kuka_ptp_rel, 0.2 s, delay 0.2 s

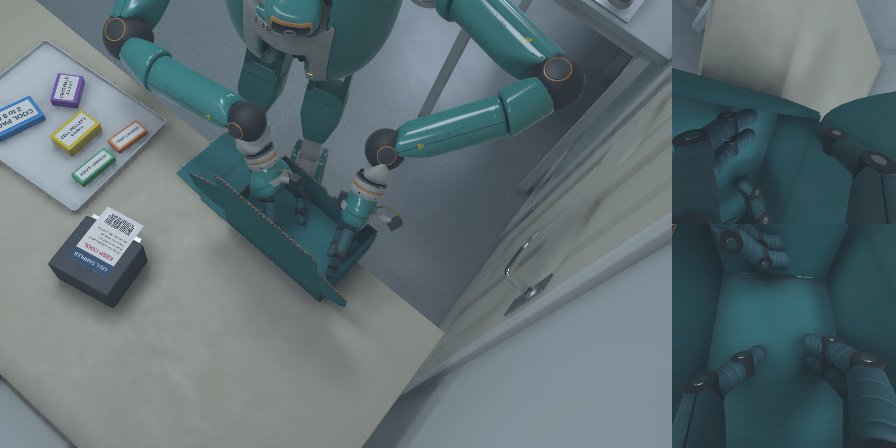R joints 68 19 -60 90 46 -58 96, 485 165 873, 33 59 -74, 93 -34 15, 36, tips 0 -27 146, 12 26 147, -12 27 146. L joints 89 79 -94 119 44 -51 -98, 541 269 926, 64 -3 -77, 77 1 64, 58, tips 0 39 145, 12 -35 147, -12 -38 147. Torso joints 474. Base. Camera 992 248 1963, -45 0 -89, -34 93 17

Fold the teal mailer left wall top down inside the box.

R: PTP_REL {A1 -0.02, A2 0.04, A3 0.01, A4 0.06, A5 -0.01, A6 -0.01, A7 0.02}
R: GRIP(43.6)
L: PTP_REL {A1 0.17, A2 0.05, A3 0.00, A4 -0.26, A5 0.92, A6 0.25, A7 -0.63}
L: GRIP(59.7)
L: SET_index({index_x 0.0, index_y -1.4, index_z 0.1})
